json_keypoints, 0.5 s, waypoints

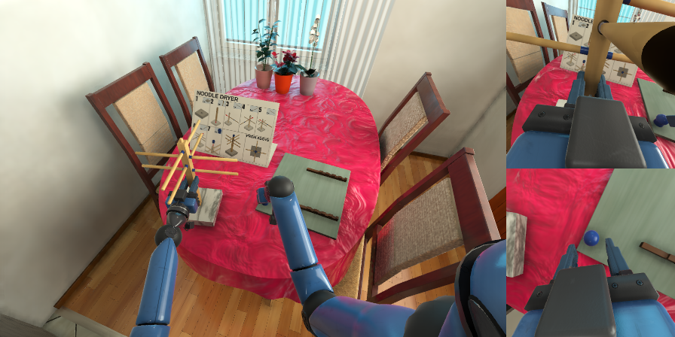R 631 -208 79, 53 -2 -85, -5 -100 -1, 52. L 709 53 167, 93 -36 2, -36 -93 0, 23. Base. Head -14 45. Camera 110 -20 782, 69 -18 -70, -25 -97 0
{"right": {"points": [568.2, -205.6, 180.9, 633.4, -171.6, 79.4, 629.5, -243.9, 78.6]}, "left": {"points": [596.7, 96.3, 164.7, 700.8, 32.9, 166.6, 716.4, 73.2, 166.6]}, "base": [0.0, 0.0, 0.000], "head": [-0.250, 0.780]}

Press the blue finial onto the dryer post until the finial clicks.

{"right": {"points": [571.8, -206.2, 174.7, 637.4, -172.6, 73.4, 633.3, -244.8, 72.6]}, "left": {"points": [596.3, 96.1, 165.3, 704.6, 43.5, 167.2, 711.8, 62.1, 167.2]}, "base": [-0.1, 0.1, 0.001]}
